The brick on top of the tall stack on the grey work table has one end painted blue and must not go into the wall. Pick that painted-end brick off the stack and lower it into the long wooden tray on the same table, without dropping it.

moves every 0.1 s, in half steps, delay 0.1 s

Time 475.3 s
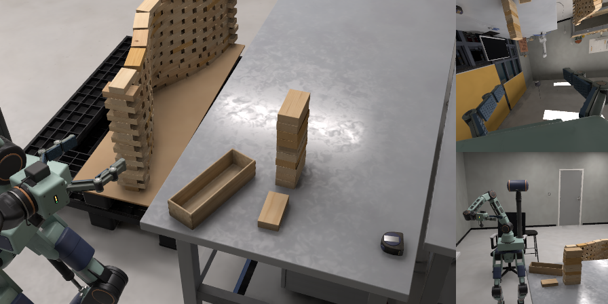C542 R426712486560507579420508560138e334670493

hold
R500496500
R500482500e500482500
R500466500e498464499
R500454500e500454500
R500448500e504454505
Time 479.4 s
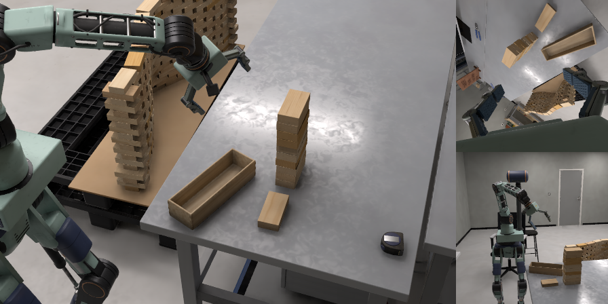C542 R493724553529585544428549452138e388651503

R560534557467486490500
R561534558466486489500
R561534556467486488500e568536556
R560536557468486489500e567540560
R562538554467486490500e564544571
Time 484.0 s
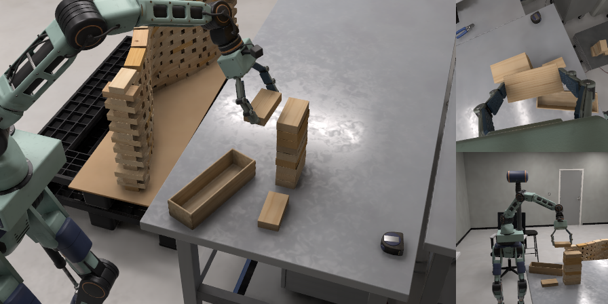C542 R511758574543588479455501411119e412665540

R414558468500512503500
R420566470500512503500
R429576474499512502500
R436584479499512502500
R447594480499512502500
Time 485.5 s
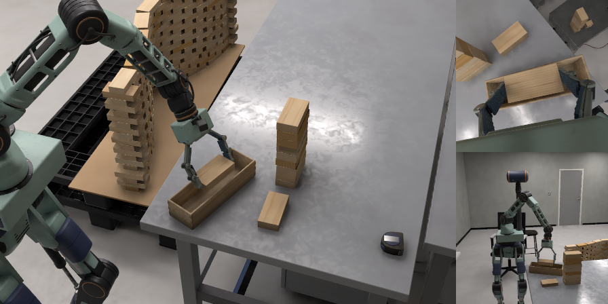C542 R481804562536588469435500424119e415671551

hold
R499526502
R499552502500498500500
R499564502
R499560502
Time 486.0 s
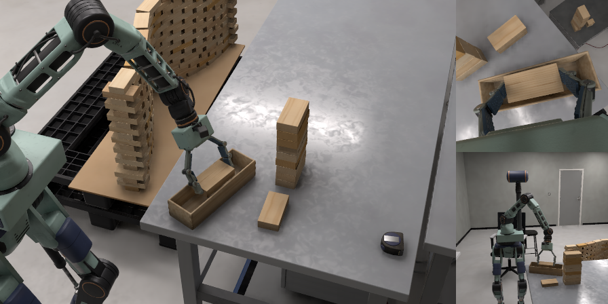C542 R480813563536588469435500424119e418677555

R498548499
R500536500
R500520500
R499512502
hold
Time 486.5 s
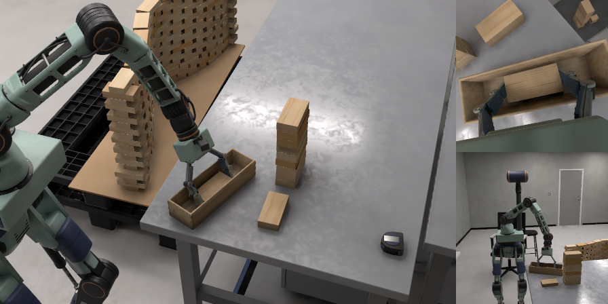C542 R480822563536588470435500424119e421683558

hold
hold
R501500498500500500513
hold
hold
hold
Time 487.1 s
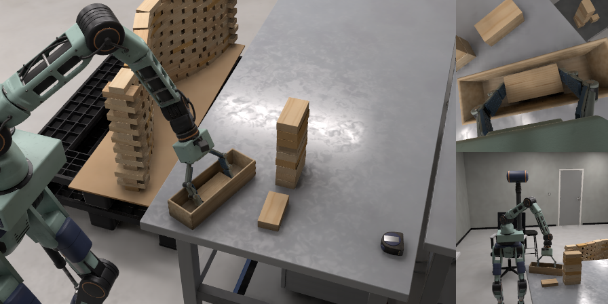C542 R480822563536588470436500424132e421683558

R499498502
R499480502
R498458503
R492434507
R484418511e467444470
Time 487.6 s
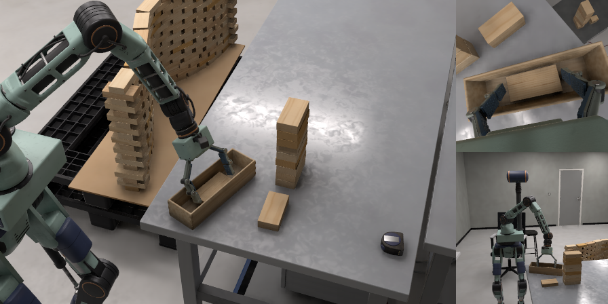C542 R480816563536588470436500424132e418677556

R478414516
R473418520
R472432524
R474452521
R486476512
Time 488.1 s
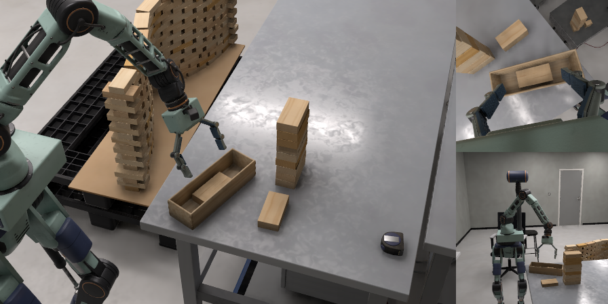C542 R474795568537588470436501423132e407664551

hold
hold
R502500501
hold
R500500500
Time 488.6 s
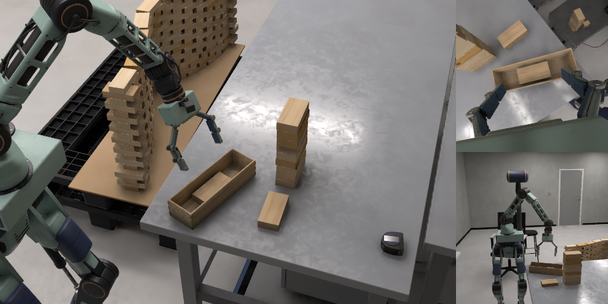C542 R473793569536588470436500424132e407663551

hold
hold
hold
hold
hold
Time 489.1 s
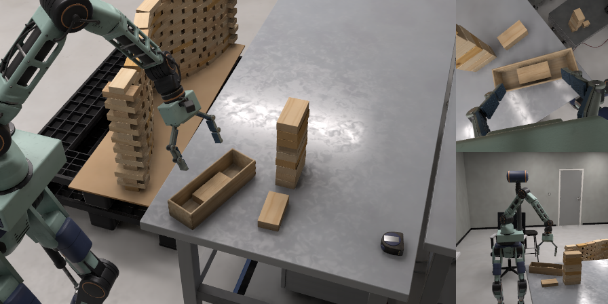C542 R473793569536588470436500424132e407663551

hold
hold
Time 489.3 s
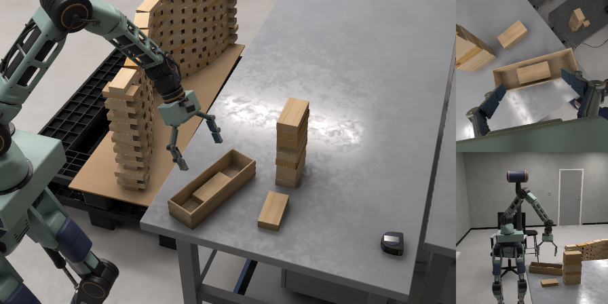C542 R473793569536588470436500424132e407663551

hold
hold
hold
hold
hold
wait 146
done
